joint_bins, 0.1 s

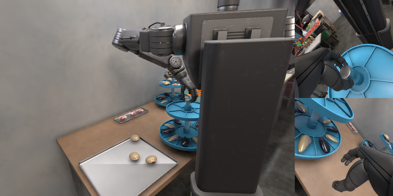R joints 71 55 -119 121 -148 25 -149, 352 -118 133, 0 0 -100, 43 90 0, 49, tips 13 9 104, 20 70 105, 5 70 105, -8 34 55, -18 33 50. L joints 95 45 -126 135 104 -38 -59, 246 81 244, -1 -1 -100, 63 78 -2, 33, tips 13 -16 104, 20 -62 105, 5 -62 105, -8 -34 55, -18 -33 50. Torso joints 908. Base. Camera -565 217 566, 93 9 -35, 8 -100 -5

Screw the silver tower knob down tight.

128 128 128 128 128 128 128 155 128 128 128 128 128 128 128 128 128 128 128 128 128 128 128 125 130 130 129 121 128 136 85 128 128 128 128 129 128 128 129 128 128 128 128 128 128 128 128 128 128 128
